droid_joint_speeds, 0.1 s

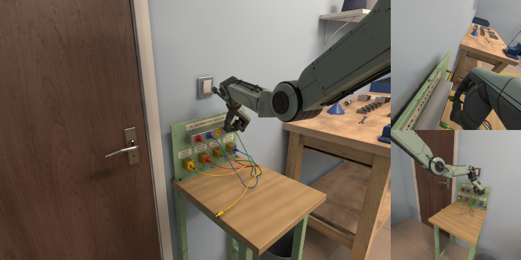R joints -32 45 50 -24 -74 88, 762 345 178, 12 34 -93, 68 -71 -17, 0, tips 20 44 128, 24 68 132, 8 54 75, -13 52 67. Torso joints 764. Base. Camera -248 295 546, 92 20 -33, 20 -98 -4

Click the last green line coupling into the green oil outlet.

[-0.04, 0.07, -0.10, -0.02, 0.02, 0.05, 1.00, 0.000, 0.000, 0.000, 0.000, 0.000, 0.000, 0.000, 0.000, 0.000, 0.000, 0.000, 0.000, 0.000, 0.000, 0.000, 0.00]
